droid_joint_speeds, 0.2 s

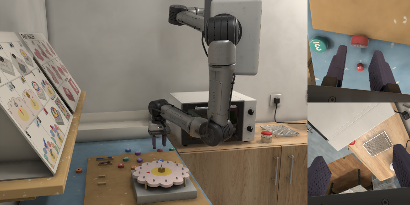R joints 108 31 72 121 72 89 26, 48 -622 488, 0 0 -100, 0 -100 0, 94. L joints -2 -8 -34 100 -8 -102 147, 325 -9 45, 0 0 -100, 90 43 0, 36. Torso joints 492. Base. Camera -22 1325 542, 26 -94 -21, -96 -27 -1

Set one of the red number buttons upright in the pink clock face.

[0.00, 0.00, 0.00, 0.00, 0.00, 0.00, 0.00, 0.00, -0.03, -0.01, 0.04, -0.17, -0.03, 0.20, 0.06, 0.62, 0.000, 0.000, 0.000, 0.00]
